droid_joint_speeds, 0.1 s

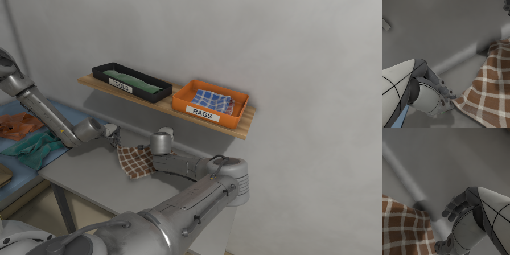R joints 70 33 -96 83 4 -45 92, 777 -14 92, 39 0 -92, 85 39 36, 50, tips 13 18 134, 25 84 135, 6 84 136, -11 84 131. L joints 82 50 -124 102 11 -53 134, 701 213 49, 19 -1 -98, -97 -17 -19, 0, tips 17 -43 135, 27 -52 135, 7 -53 137, -12 -51 132. Torso joints 761. Base. Camera 62 -352 752, 78 25 -57, 38 -91 13

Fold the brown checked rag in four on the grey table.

[0.00, 0.11, 0.06, 0.37, 0.13, -0.40, 0.07, 0.52, 0.000, 0.000, 0.000, 0.000, 0.000, 0.000, 0.000, 0.000, 0.000, 0.000, 0.000, 0.000, -0.01, 0.08, -0.01, -0.07, -0.13, 0.30, -0.14, 1.00, 0.000, 0.000, 0.000, 0.000, 0.000, 0.000, 0.000, 0.000, 0.000, 0.000, 0.000, 0.000, 0.000, 0.000, 0.000, 0.00]
